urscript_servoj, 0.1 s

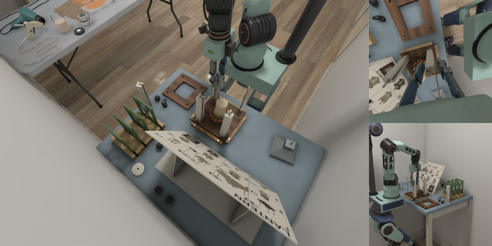R joints -55 -34 -48 139 -21 64 -69, 262 -14 164, 1 10 -99, -100 -1 -1, 40. Torso joints 284. Base. Camera 692 203 698, -33 -33 -88, -63 78 -6
servoj([-0.9613, -0.5888, -0.8366, 2.4346, -0.3601, 1.1241, -1.2106])
rq_move(181)
set_torso([0.284])
set_base([0.000, 0.000, 0.0000])

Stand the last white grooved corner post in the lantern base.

servoj([-0.9419, -0.6081, -0.7757, 2.3098, -0.3323, 1.2782, -1.1901])
set_torso([0.283])
set_base([0.000, 0.000, 0.0001])
